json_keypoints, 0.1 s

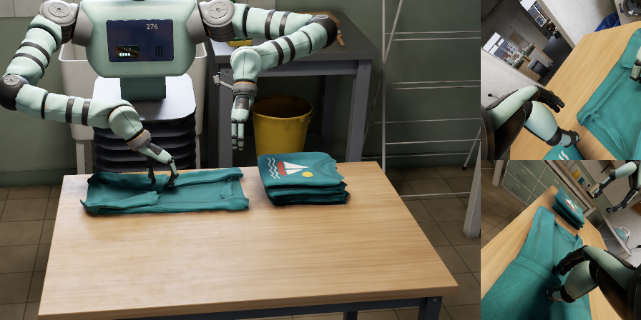R 437 44 34, 0 -1 -100, 34 94 -1, 31, tips 12 17 104, 18 61 105, 4 61 105. L 475 242 161, -1 0 -100, -98 18 1, 48, tips 12 -9 104, 18 -69 105, 3 -70 105. Base. Camera 2079 33 941, -88 12 -46, 12 99 2
{"right": {"points": [437.2, 45.1, 153.9, 428.0, 20.3, 34.1, 445.6, 68.3, 33.7], "thumb": [12.4, 17.3, 104.5], "index": [17.7, 60.7, 105.4], "middle": [3.5, 61.4, 105.3]}, "left": {"points": [475.2, 241.4, 281.3, 441.1, 247.5, 161.5, 508.1, 235.5, 161.1], "thumb": [12.3, -8.8, 104.5], "index": [17.7, -69.4, 105.2], "middle": [3.2, -69.5, 105.2]}, "base": [0.0, 0.0, 0.000]}

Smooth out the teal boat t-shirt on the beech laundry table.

{"right": {"points": [436.2, 45.2, 147.5, 427.2, 20.7, 27.7, 444.6, 68.2, 27.4], "thumb": [12.2, 17.2, 104.5], "index": [17.7, 60.1, 104.9], "middle": [3.5, 60.9, 104.9]}, "left": {"points": [475.2, 241.2, 281.3, 440.9, 247.4, 161.5, 508.2, 235.4, 161.2], "thumb": [12.4, -8.6, 104.4], "index": [17.7, -69.6, 105.3], "middle": [3.3, -69.6, 105.2]}, "base": [0.0, -0.2, 0.000]}
